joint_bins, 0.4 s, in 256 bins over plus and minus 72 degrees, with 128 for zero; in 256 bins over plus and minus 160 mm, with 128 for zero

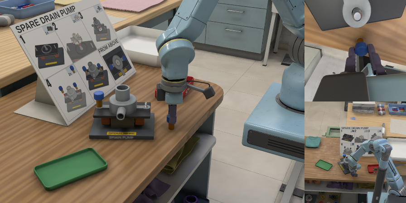R joints -50 33 1 118 -10 33 13, 339 349 40, 0 0 -100, 52 -85 0, 25. Torso joints 506. Camera -48 1151 547, 43 -78 -46, -87 -49 1

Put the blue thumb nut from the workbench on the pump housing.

133 124 133 126 122 135 113 0 128
